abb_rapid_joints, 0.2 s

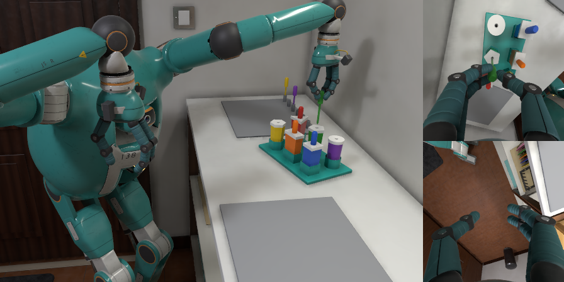R joints 115 90 -58 117 116 -106 41, 401 -273 1068, 0 0 -100, 95 31 0, 48, tips 0 -33 145, 12 32 147, -12 33 146. L joints 139 6 103 80 -107 -101 9, 545 358 1059, 1 -1 -100, -40 -92 1, 5, tips 0 12 145, 12 -9 146, -12 -10 146. Torso joints 405. Base. Camera 922 -712 1434, -53 73 -44, 81 59 1
T_ROB_R: MoveAbsJ [114.8,89.8,-57.9,117.0,116.4,-106.3,41.2], vmax, fine, tool0;
T_ROB_R: g_MoveTo 48.3;
T_ROB_R: Set_thumb [0.0,-33.2,145.2];
T_ROB_R: Set_index [11.5,32.0,146.6];
T_ROB_R: Set_middle [-11.5,32.6,146.2];
T_ROB_L: MoveAbsJ [138.6,6.0,102.9,79.9,-107.0,-101.2,9.0], vmax, fine, tool0;
T_ROB_L: g_MoveTo 5.0;
T_ROB_L: Set_thumb [0.0,12.4,144.5];
T_ROB_L: Set_index [11.5,-9.2,146.0];
T_ROB_L: Set_middle [-11.5,-10.3,145.8];
Set_torso [404.8];
Set_base [0.0,0.0,0.0];

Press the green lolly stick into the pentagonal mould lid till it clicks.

T_ROB_R: Set_thumb [0.0,-33.3,145.1];
T_ROB_R: Set_index [11.5,32.3,146.1];
T_ROB_R: Set_middle [-11.5,32.3,146.2];
T_ROB_L: MoveAbsJ [137.9,6.0,103.4,80.6,-106.2,-100.8,8.4], vmax, fine, tool0;
T_ROB_L: g_MoveTo 0.0;
T_ROB_L: Set_thumb [0.0,3.3,141.0];
T_ROB_L: Set_index [11.5,-1.3,143.0];
T_ROB_L: Set_middle [-11.5,-2.3,142.8];
